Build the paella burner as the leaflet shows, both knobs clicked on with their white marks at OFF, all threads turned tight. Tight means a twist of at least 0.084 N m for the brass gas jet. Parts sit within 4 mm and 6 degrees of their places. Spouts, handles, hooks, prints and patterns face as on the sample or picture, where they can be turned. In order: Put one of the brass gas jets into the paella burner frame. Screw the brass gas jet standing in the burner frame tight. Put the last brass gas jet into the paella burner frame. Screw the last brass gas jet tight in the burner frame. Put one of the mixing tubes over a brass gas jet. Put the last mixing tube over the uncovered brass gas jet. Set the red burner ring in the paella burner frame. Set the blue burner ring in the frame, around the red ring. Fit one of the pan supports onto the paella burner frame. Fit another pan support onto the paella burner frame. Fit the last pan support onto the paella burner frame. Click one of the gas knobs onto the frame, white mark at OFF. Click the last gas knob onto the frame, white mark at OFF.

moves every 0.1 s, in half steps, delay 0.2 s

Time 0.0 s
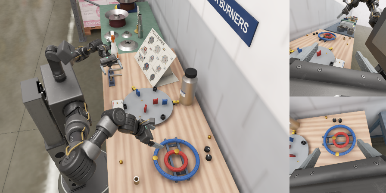C545 R515733408565574516528497404110e438683345 L447738546541516410409507459110e371761632

hold
R500496500 L500496500
R500484500e500486500 L500484500e500486500
R500470500e500470500 L500470500e500470500
R500454500e500454500 L499454499e500456500
R500444500e496446502 L499444499e504448501
R500442500e496446502 L500442500e504448501
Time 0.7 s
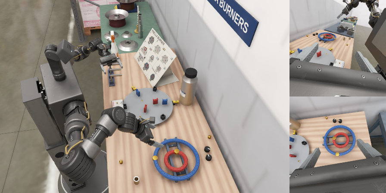C545 R515730408565574516528497404110e438681345 L448735546541516410409507459110e371758632

R500450500e499452501 L500450500e501452501
R499456501e500456500 L500456500e500456500
R500456500e500456500 L500456500e499456499
R500454500e500454500 L500454500e499454499
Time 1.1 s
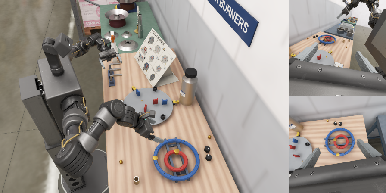C545 R515720408565574516528497404110e438670345 L447724546541516410409507459110e372749632

R500452500e500454500 L500454500e499454499
R500454500e500454500 L500454500e497454500
R500456500e500456500 L499456501e497454500
R500458500e501458499 L499458501e497456500
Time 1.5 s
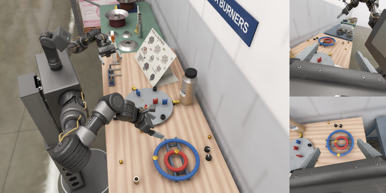C545 R515711408565574516528497404110e438661345 L447715546541516410409507459110e372740632

R500468500e506464497 L500468500e494462497
R499482499e506478497 L500480500e494476497
hold
hold
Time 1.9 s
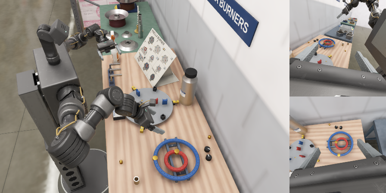C545 R515703408565574516528497404110e438653345 L447707546541516410409507459110e371731632

hold
hold
R499498501
L499500499 B500500502
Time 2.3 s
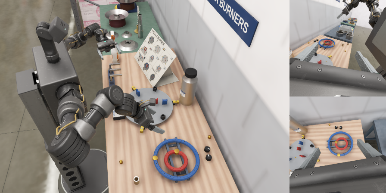C545 R515702408565574516528497404110e438652345 L447706546541516410409507459110e371730632

B500500514
B500500532
R502498504 B500500548
R502498507 L499500507 B500500554
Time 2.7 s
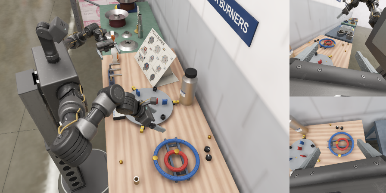C545 R516702411565574518530497405110e440652346 L446706548544516412410507457110e369730632

B500500550
B500500537
B501500518
R500500492 L503498491 B508500503
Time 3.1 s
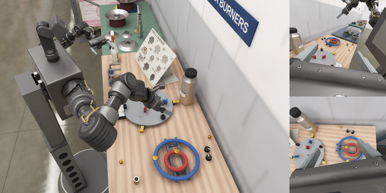C545 R525702435561574527544496410110e459652358 L434706559556516419418507444110e346730630

B521500498
B531500498
B530500499
B518500500
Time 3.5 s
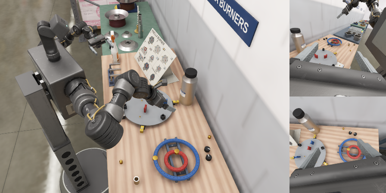C545 R529701439561574529546497411110e466652363 L437706561558516420419508443110e345730632

B505500493
B499500478
R477492478 B498500462
B499500458
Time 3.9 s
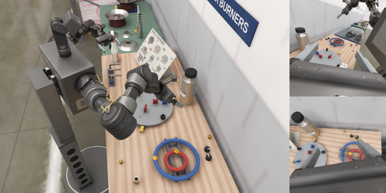C545 R537703444561575527544496410110e473652367 L447707568556516419418506444110e353730637

B500500467
hold
R506500511
hold
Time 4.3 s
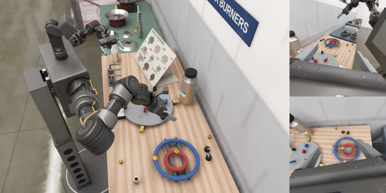C545 R529702424564574521535497406110e458652357 L452706558548516414412507453110e369730639

hold
hold
hold
hold
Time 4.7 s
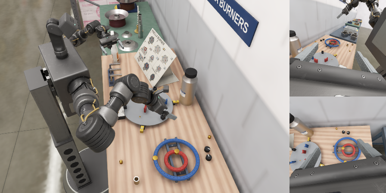C545 R529702426564574521535496406110e458652357 L451706559548516414412507452110e369730639

hold
R497498503
hold
hold
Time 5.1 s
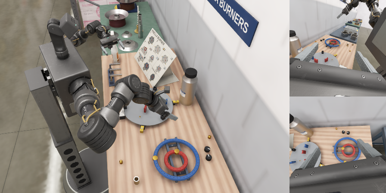C545 R530702426564574521535497406110e458652357 L453706559548516414412507452110e369730639

R510502484500500500460
R520506467501502501460
R537514444500504503460
R553524427500504503460
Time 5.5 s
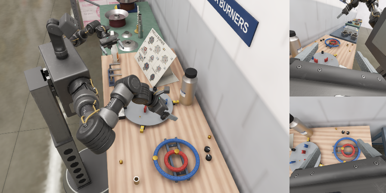C545 R530702425564574521535497406109e458653357 L452706559548516414412507452110e369730639

R569540425500504503460
R579558440500504503471
R585574465499506504500
R586586488
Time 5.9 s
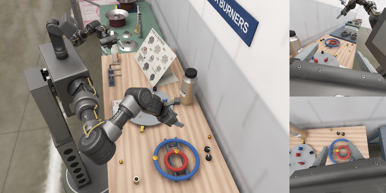C545 R541708411562575520533498406051e458663353 L452706559548516414412507452110e369730639

R582592512499506501500
R577594526499506501500
R572594541500506503500
R568596548500506503500
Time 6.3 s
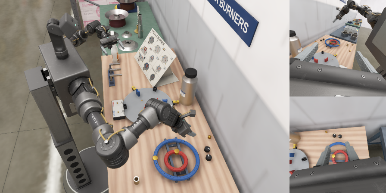C545 R557724410561577518530498405044e469674355 L452706559548516414412507452110e369730639

R565598556500506503500
R561596561500506503500
R560592565500506503500
R555592567499506501500
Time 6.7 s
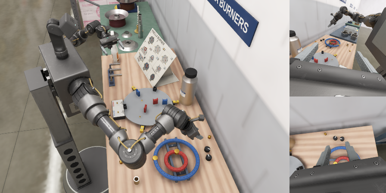C545 R571743419560578516527499404044e486697364 L452706559548516414412507452110e369730639

R554592568499506501500
R553592569499506501500
R551592568500506503500
R550592569500506503500
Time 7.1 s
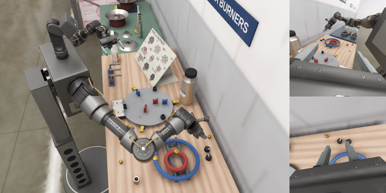C545 R582761432559580514524499403044e497714379 L452706559548516414412507452110e369730639

R550594569500506503500
R550594569500506500500
R545592563500506500500
R542588554500506500500
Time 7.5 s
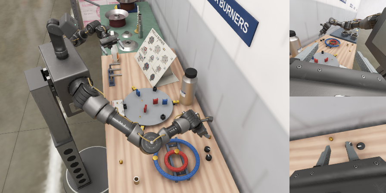C545 R592779445557581512520500402044e504726395 L452706559548516414412507452110e369730639

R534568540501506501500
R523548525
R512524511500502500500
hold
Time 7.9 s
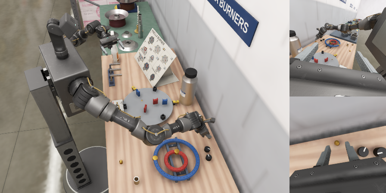C545 R600794455556582510517500401044e508732410 L452706559548516414412507452110e369730639

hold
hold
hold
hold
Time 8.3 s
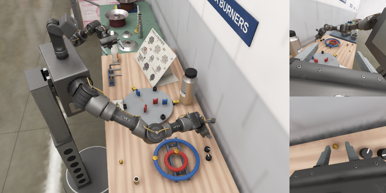C545 R600796456556582510517500401044e509733414 L452706559548516414412507452110e369730639

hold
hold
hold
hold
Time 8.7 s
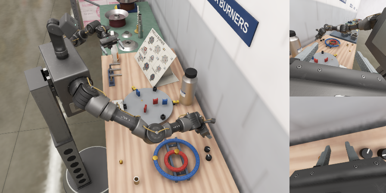C545 R601796456556582510517500401044e509733414 L452706559548516414412507452110e369730639

R494490506
R486482517500500503500
R470478535500500506500
R456482552499500507500
R446498565497500509500
